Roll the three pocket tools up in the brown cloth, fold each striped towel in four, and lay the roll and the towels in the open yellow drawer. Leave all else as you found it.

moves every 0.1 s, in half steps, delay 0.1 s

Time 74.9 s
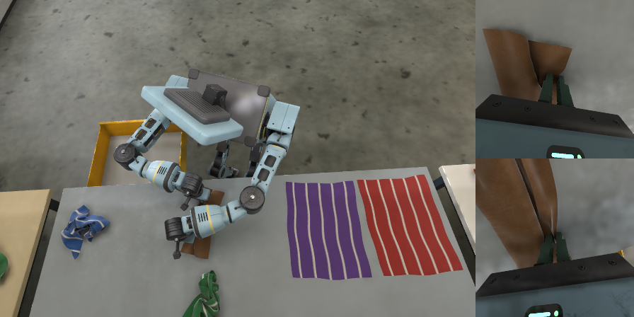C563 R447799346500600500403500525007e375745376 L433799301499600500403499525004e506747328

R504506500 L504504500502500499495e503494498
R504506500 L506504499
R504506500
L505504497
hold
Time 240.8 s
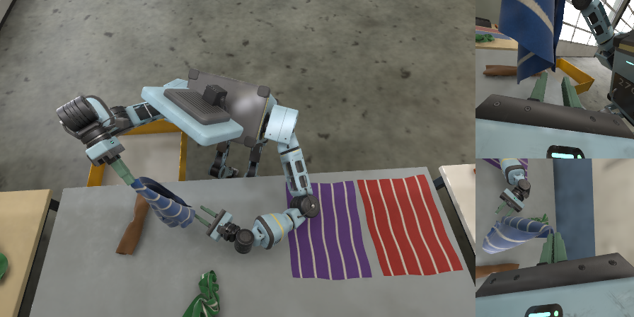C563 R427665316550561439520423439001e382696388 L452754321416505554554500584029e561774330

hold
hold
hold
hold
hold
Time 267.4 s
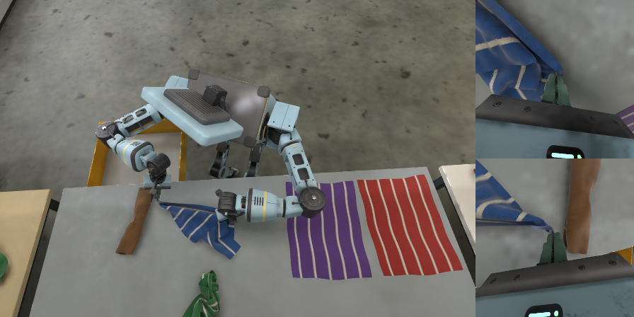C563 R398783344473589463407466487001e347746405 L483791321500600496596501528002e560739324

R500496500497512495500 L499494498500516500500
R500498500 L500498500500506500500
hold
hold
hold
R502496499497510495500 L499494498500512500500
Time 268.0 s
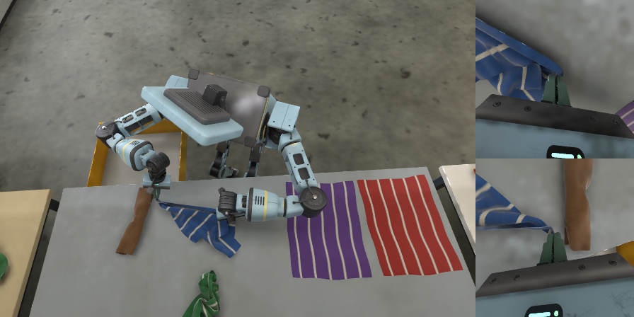C563 R399783344473589464405469494001e347746405 L483790321500600496598501519002e560739324

R502492499495518492500 L499490498500522500500
R500492500494520490500 L502486499499526498500
R500492500494520490500 L502486499499526498500
R500490500492520491500 L500486500500526500500
R500490500493520493500 L502486499500526500500
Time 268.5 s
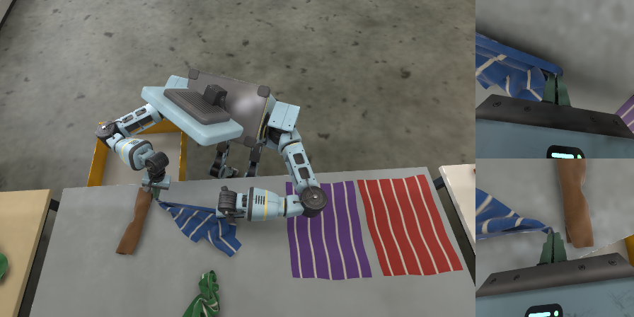C563 R399781344475589463403477511001e347746405 L483787321499600496600501499002e560738324

R500490500495522492500 L502484496499528498500
R500488500494522490500e498482501 L501484497499528498500e502486503
R500486500494520490500e498474504 L502484499500526500500
R500484500494520490500e498480504 L502482499500526500500
R500484500495518492500e496486505 L502480499500522500500
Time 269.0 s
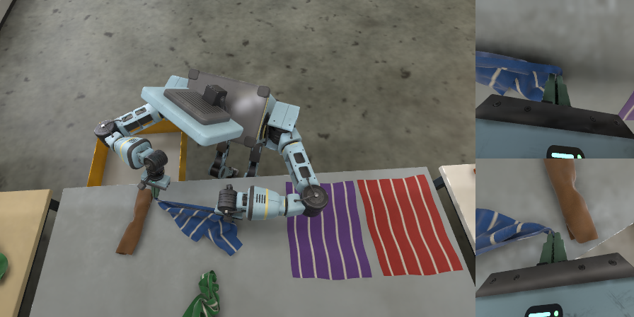C563 R399777344476590463405487529002e347743405 L483783321498600495597500474002e561735324

R500478500496514490500e498490504 L502474496498516501500
R501464497499506491500 L502456492497510502500
R501446494503502489500 L504438488495504503500
R502428492503500489500e502466499 L504418483495500503500
R503416489503498489500e504442500 L504404481495500503500
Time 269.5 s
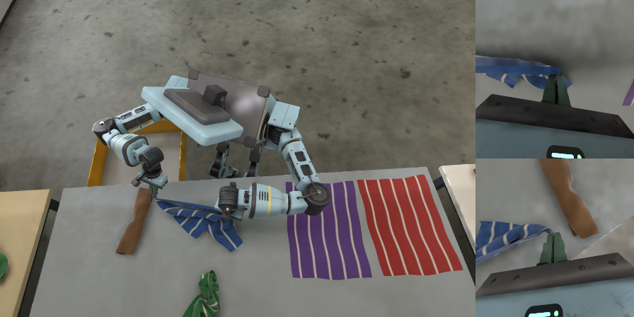C563 R400768344482591463407496536002e347738405 L483771319495600493593502465002e562729325

R503404486503498489500e509432499 L505394478495500503500e498474504
R503398486503500489500e513428501 L507390477495500503500e495450510
R502400485501500490500e517434497 L507392477496500505500e493436516
R502402485501500490500e520450490 L507394477494500506500
R503404482502498492500e524444492 L507400474496500505500
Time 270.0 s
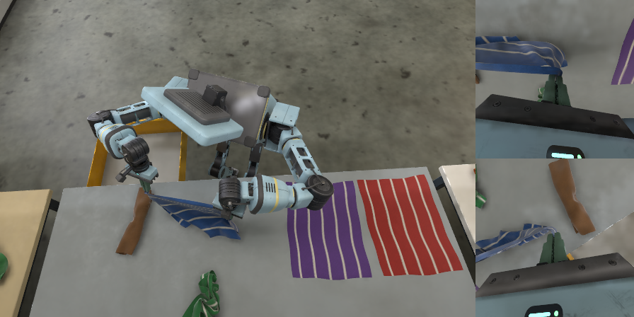C563 R402743340492593465406505535002e351721404 L484743313491599489593505464002e560716328

R503402479503498493500e529434494 L505400471496500505500
R501400478501500494500e533440489 L507400470497500507500
R500402477500500493500e538450481 L508402471497500507500
R500412477500500493500e538456481 L509416473497500507500
R500428481501500494500e536462482 L507430477497500507500
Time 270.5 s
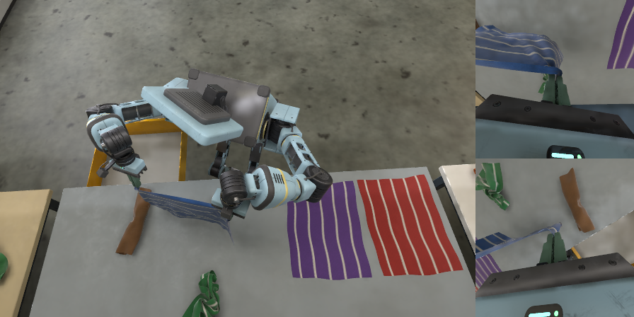C563 R403717334499595467406511533002e360707400 L485717306485598486593509464002e555706331

R500458488501500497500e522478491 L505458485
R498484497
hold
hold
hold
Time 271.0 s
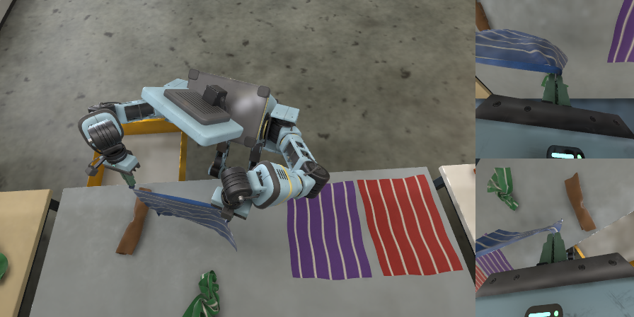C563 R404710332502595468406513533002e363704399 L486710304482597485592511464002e553703332

hold
hold
hold
hold
hold
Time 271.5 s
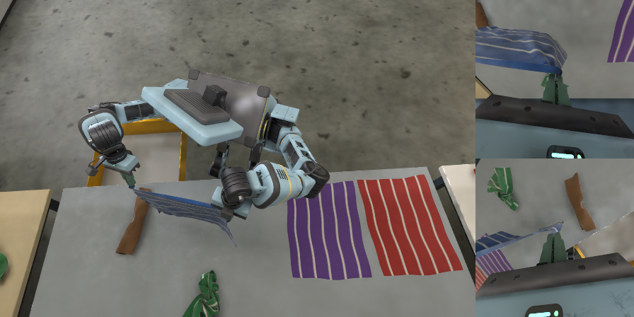C563 R404710332502595468406513533002e363704399 L486710304482597485592511464002e553703332

hold
hold
hold
hold
hold
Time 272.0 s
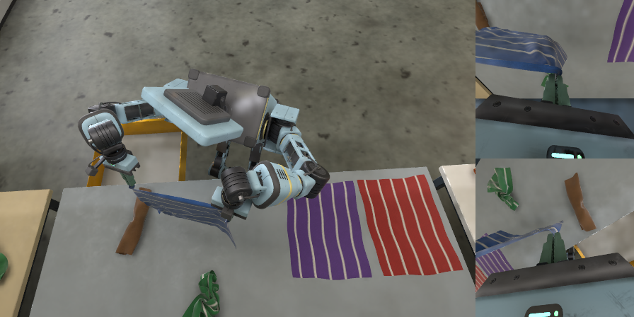C563 R404710332502595468406513533002e363704399 L486710304482597485592511464002e553703332

hold
hold
hold
hold
hold
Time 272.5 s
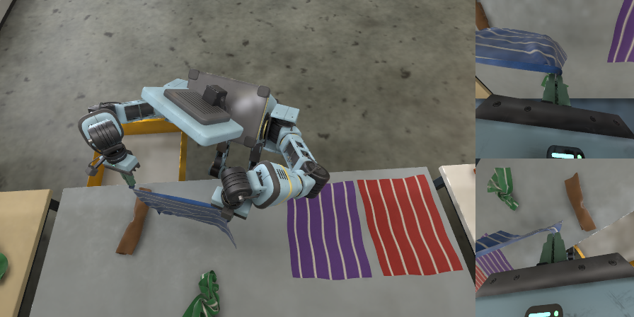C563 R404710332502595468406513533002e363704399 L486710304482597485592511464002e553703332

hold
hold
hold
hold
hold
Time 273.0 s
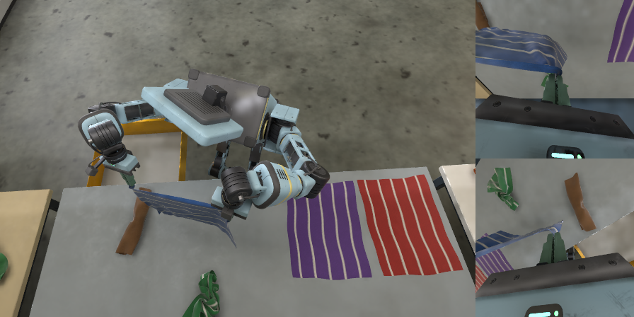C563 R404710332502595468406513533002e363704399 L486710304482597485592511464002e553703332

hold
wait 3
R497502502500488504500 L506500501503486501500
R499502506501474509500 L506502506506470501500
R499502510500466512500 L507504507507464503500
R502502511500466512500 L505504508505464504500
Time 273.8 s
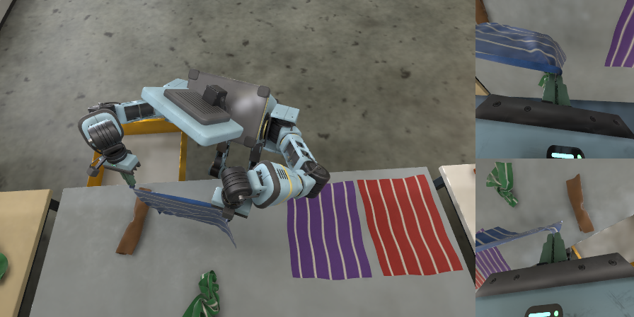C563 R404710333502595468403509521002e362705399 L486710304483597486596513477002e554703332

R503504512500466512500 L506504510505464504500
R503504512500466512500 L507504512507464503500
R503504512500466512500 L506506513508464505500e512496504
R504504514502466511500 L506506513508464505500e513494506
R505504516501464509500 L507506515507464503500
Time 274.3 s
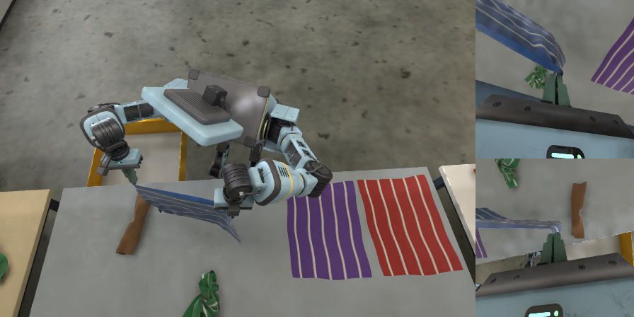C563 R405711336502595469401499490001e361706399 L488711308484598486598518509002e557703333

R505506516499464510500 L507506515507466503500
R505506516500466512500 L505504516507466503500
R508504516502466511500e495498508 L505504516507464503500
R508504516501466509500e496490512 L505506516505464504500
R507504515499466510500e495488518 L505506516506466506500
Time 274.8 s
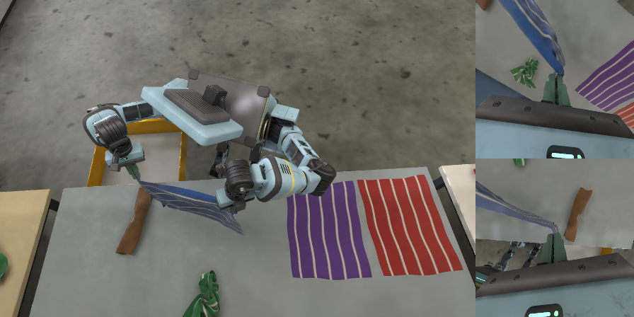C563 R406712341502596471410490459001e360706401 L489713312485598487589519542002e560702334

R507504515499466510500e496492512 L505506516508466505500
R505502516501466509500 L507506515507466503500
R505504516501466509500 L507506515507466503500
R506506513502466511500 L506504513507466503500
R506504513500466512500 L504504514507466503500e513494509
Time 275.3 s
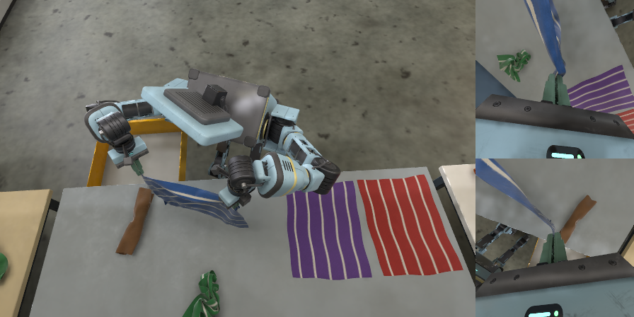C563 R408713345503596472428482433001e359706402 L491715316486598488570519569002e563702335

R506504513499466510500 L504504514507464503500
R503502512501466509500 L506504513506464506500
R502502511501466509500 L505504511506466506500
R504504510499466510500e498492508 L504504510507466503500
R503504508499470510500e496486517 L503502508507468503500
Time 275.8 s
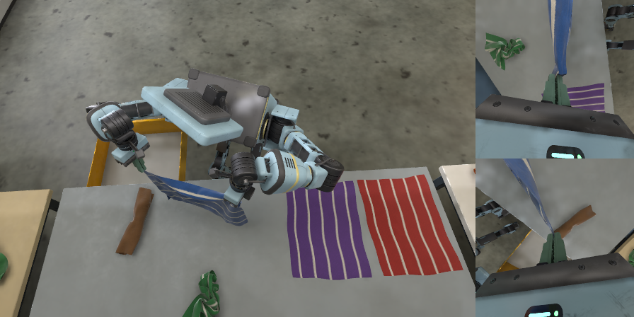C563 R409714348502596473455477414001e358707403 L492716319485598489544517588002e566701337

R501500506500482507500e499488513 L500500504504480502500
R501500502501492502500
hold
hold
hold
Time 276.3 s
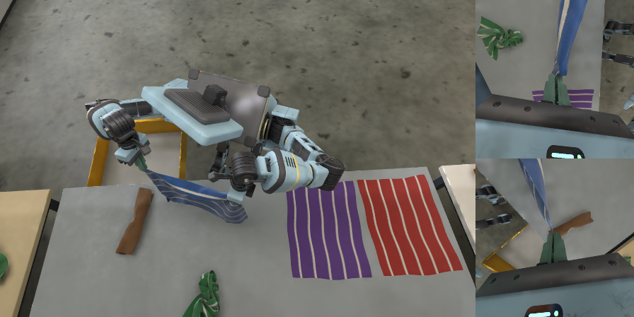C563 R409715349502596474467476409001e358706404 L492716320485598490532515593002e566701337

hold
hold
hold
hold
hold
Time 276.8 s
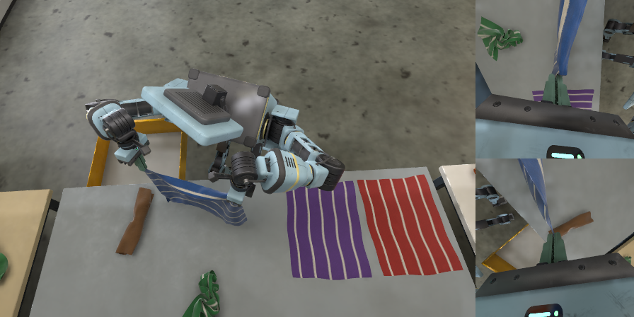C563 R409715349502596474467476409001e358706404 L492716320485598490533515593002e566701337

hold
hold
hold
hold
hold
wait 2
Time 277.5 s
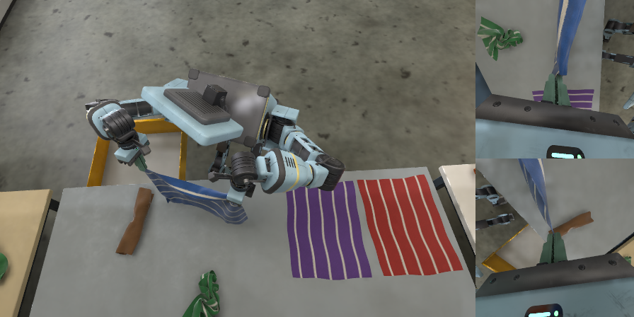C563 R409715349502596474467476409001e358706404 L492716320485598490533515593002e566701337

hold
hold
R495512489499500503500 L497514488499498498500
R491526475500500504500 L493528474498498497500
R487538464502500503500 L490540461500500496500
R483542458502500503500 L490544457500500496500
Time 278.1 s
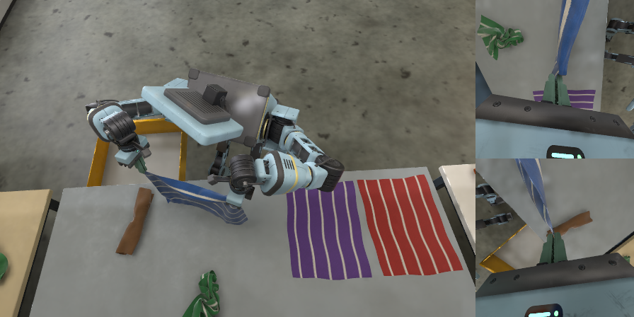C563 R408718345500597474467475409001e358708402 L491720316487599489532515593002e565703335

R482544457500502504500 L491546456498500497500e490516488
R482546457500502504500 L488546455498500497500e491514489
R483544458 L490546457
R484542460499500503500 L488544458
R484542460 L489544460
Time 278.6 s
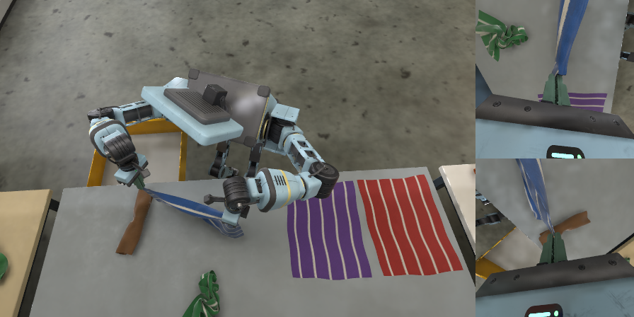C563 R403730334497597475466476409001e358714398 L488732304490599488533514593002e562708332

R487542461 L487542461
R486542462e501518490 L486542462
R484542463e501518490 L486542462497498499500
R484540463e503516489 L487542461
R486540462 L486540462500500500500
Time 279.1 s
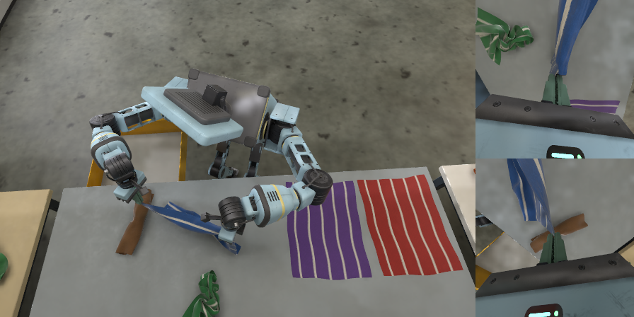C563 R400741323497597475467475409001e358719395 L485744293490599487532515593002e557714328

R486540459 L486542459
R485540457 L485542457499500503500
R481540455499498498500 L486542455499500503500e480516491
R480538453498498497500 L485542453500500504500
R482538452498500497500 L483540454
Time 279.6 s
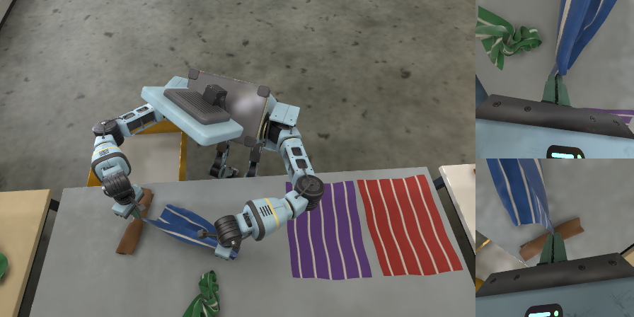C563 R395752312498597475467476409001e361725390 L481755282489599488533515593002e551719325

R483538454498500497500 L484540456501500502500
R484532460 L486534459500500504500
R487526468496500498500 L489528467
R494512483 L494514480
L499504494
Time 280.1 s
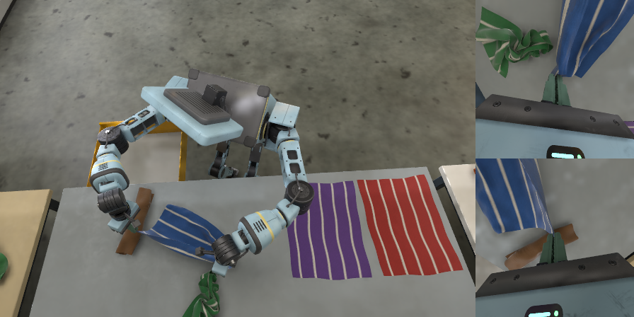C563 R392760301501596473466475409001e364729386 L477764271486598489532515593002e545724323

hold
R500500500
hold
hold
hold
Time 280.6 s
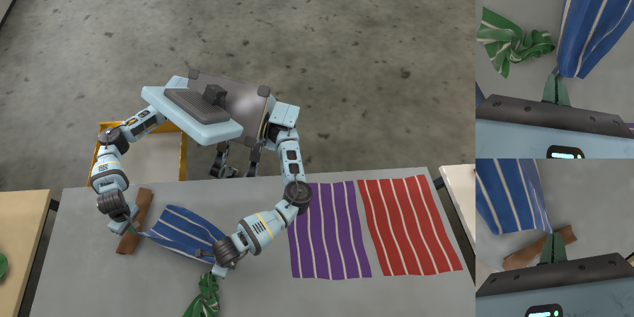C563 R392760300501596473466475409001e364729386 L477764271486598489532515593002e545724323

R505482511 L504482510
R509464522 L506464520
R513448532e492470514 L508448528e514474508
R513444536502498499500e492468517 L510444531e516468511
R514438541e492468517 L511440533e517468513
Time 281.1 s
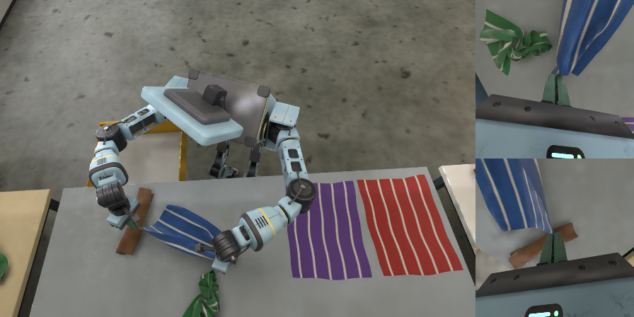C563 R394751307501596473466475409001e362724389 L478754276486598489533515593002e548719325

R517436542 L512438535e517468513
R518436543 L512438538503500501500
R518440543 L514440541
R516442544 L515442543
R516444544 L516446544
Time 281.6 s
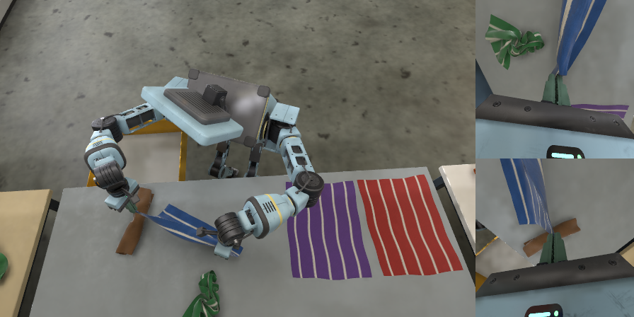C563 R398734319501596473467475409001e361716393 L482738287486598489532515593002e553712328

R518444548 L516446549
R519444549 L519446552e523472518
R519448549499500498500 L518450555e524472520
R519456549e497474521 L517460553
R517470546502500499500e496480519 L516472549
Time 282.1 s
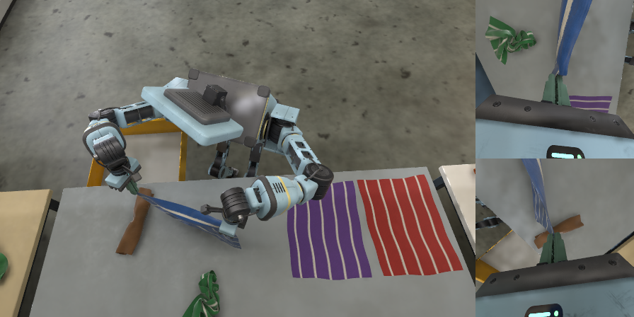C563 R403720332501596473466475409001e360710398 L487725301486598489532515593002e559705332

R517482542e493490516 L516486544
R514494538e491496515 L515494543
R513498536e491496515 L514498541
R513498536 L513500539
R514498534 L513500536
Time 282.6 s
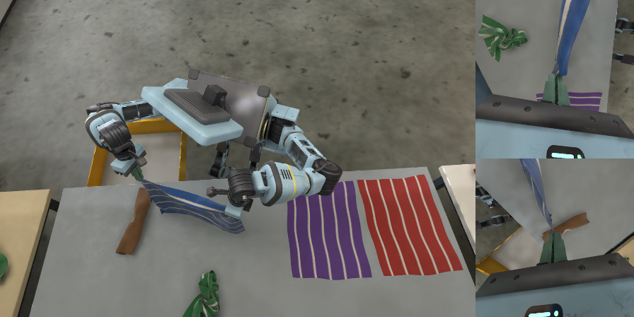C563 R406718343501596473466475409001e358708402 L491723312486598489533515593002e566704335

R513498532 L512500535
R513498532 L511498533
R511500529 L510498531
R510500527 L509500530
R509498522 L509500525
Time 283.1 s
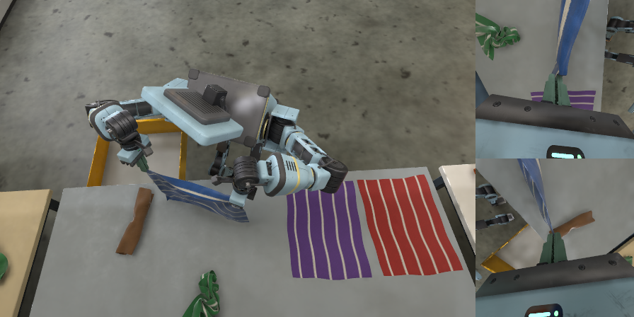C563 R409718351501596473466475409001e356708405 L494723321486598489532515593002e570704337

R507498519 L507500519
R505500511 L505500511
hold
hold
hold
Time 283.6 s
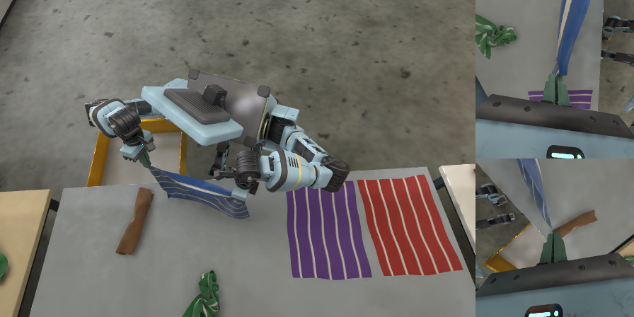C563 R410718354501596473466475409001e356707406 L495723324486598490532515593002e571705337

hold
hold
hold
hold
hold
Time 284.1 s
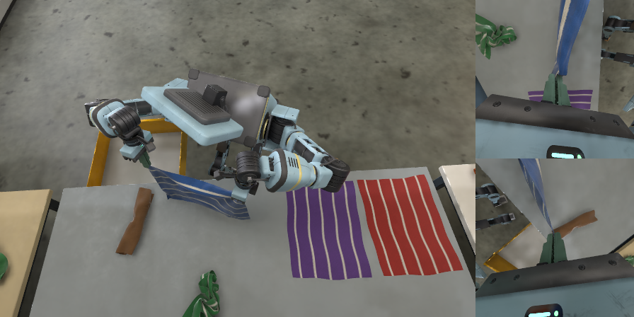C563 R410718354501596473466475409001e356707406 L495723324486598490533515593002e571705337

hold
hold
hold
hold
hold
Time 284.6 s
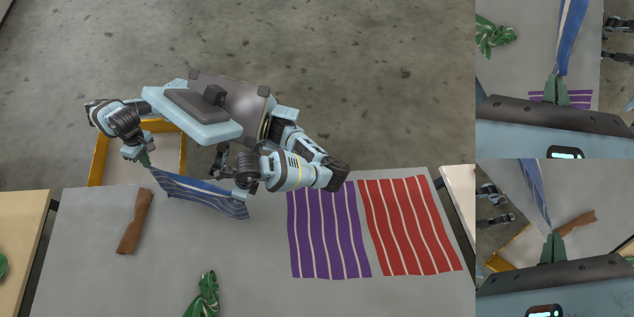C563 R410718354501596473466475409001e356707406 L495723324486598490533515593002e571705337

hold
hold
hold
hold
hold
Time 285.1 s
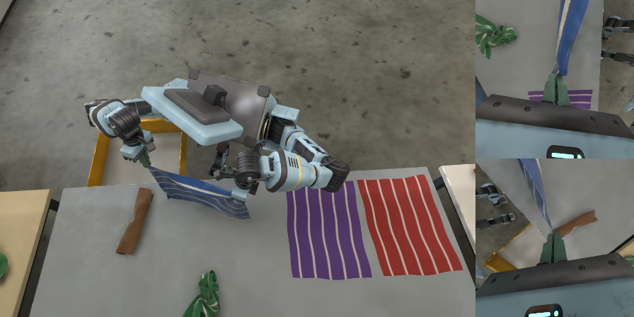C563 R410718354501596473466475409001e356707406 L495723324486598490533515593002e571705337

hold
hold
hold
hold
hold
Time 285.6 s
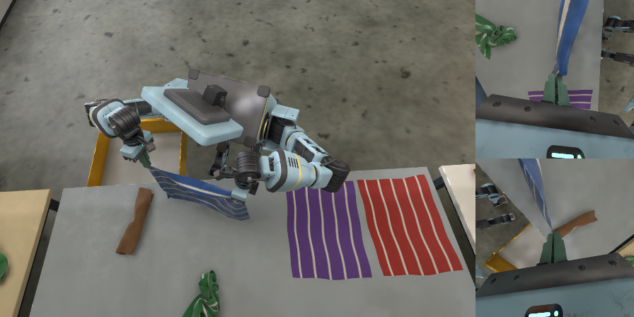C563 R410718354501596473466475409001e356707406 L495723324486598490533515593002e571705337

hold
hold
hold
hold
hold
hold
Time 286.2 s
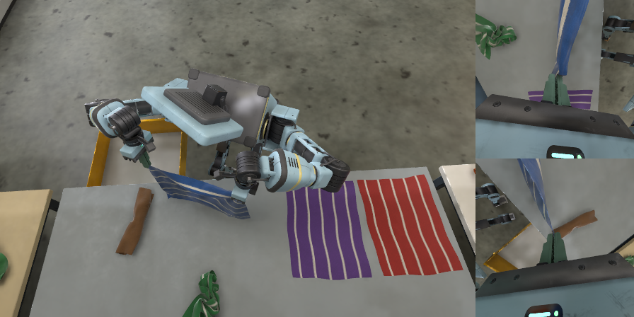C563 R410718354501596473466475409001e356707406 L495723324486598490533515593002e571705337

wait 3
R499506498 L498510497
R497512495 L497520492
R496518490 L496530490e506508499
R497520488 L497532488
R495522489 L496532486
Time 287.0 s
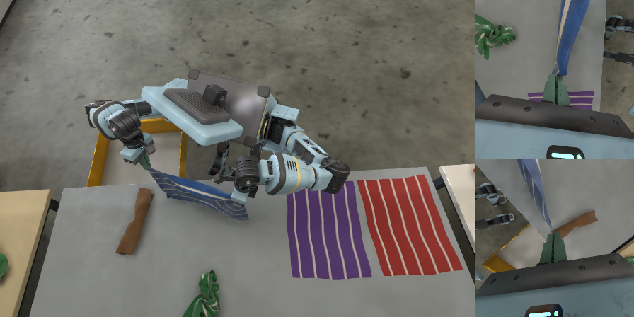C563 R410721352501596473466475409001e355709405 L495729322486598490532515593002e572706337

R494522487 L494532483
R493524481e497508499 L491530478
R491524475502500503500 L490528473499500498500
R487524468500500504500 L489528467498500497500
R486526462500500504500 L488526462497498495500
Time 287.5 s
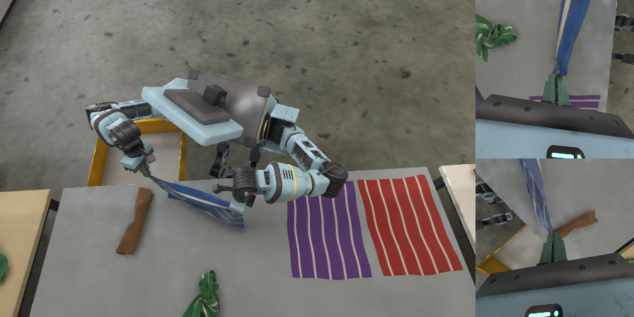C563 R408728346500597474466475409001e355712404 L492737315487599489533515593002e570710334

R483530458500500504500 L486526459497498495500
R483528458500500504500 L486526459498500497500e479504489
R484528460 L487526461499500498500e482506490
R486526462501500502500 L488526462e485508491
R487528464 L487526464
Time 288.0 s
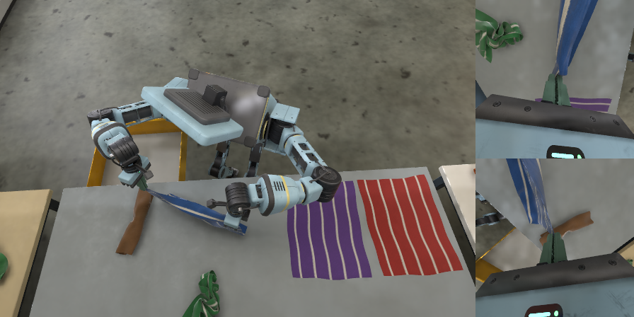C563 R404735335497597475467476409001e356716399 L488744305490599488533515593002e565713331

R487526464 L487526464
R487528464498500501500 L488526465
R487528464 L488526465
R487528464 L488526465
R485528465 L488526462
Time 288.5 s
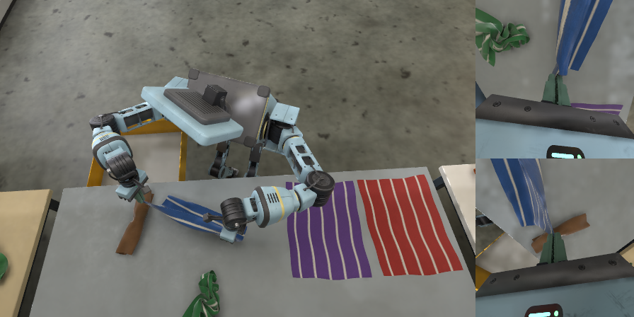C563 R400742325497597475467475409001e357720395 L485751295490599488533515593002e560716328

R485528465e505510490 L488528462
R487530464e507508489 L487528464
R486530462499500498500 L488528462501500502500
R484532460 L487530461
R484532460498500497500 L487532461499500503500e481512493
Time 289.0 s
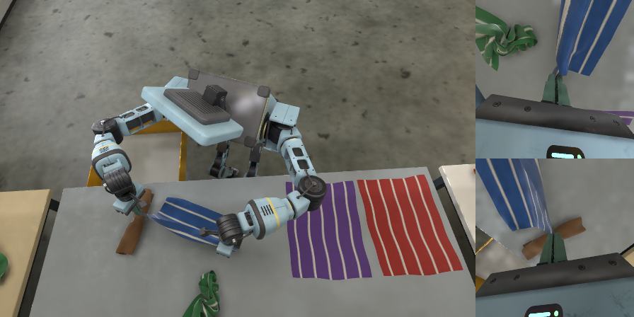C563 R397750315498597475467476409001e359723392 L481758285489599489533514593002e555721325

R486532462 L487532461499500503500
R487530464 L487528464500500504500
R488528465499498498500 L488528465
R488524470498498497500 L491522470499500503500
R490520476 L492518476
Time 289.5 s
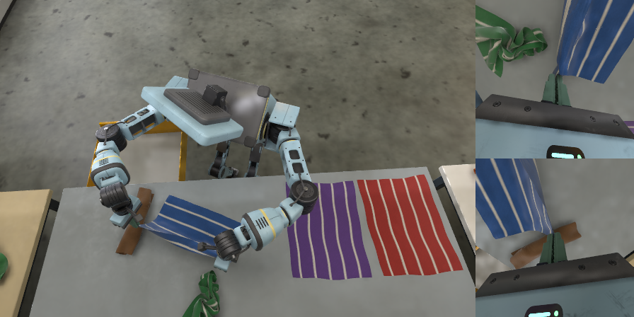C563 R393758305501597474467476409001e362728388 L478766275486598489533515593002e549725323

R494510487 L494510487
hold
R500500500
L500500500501498502500
hold
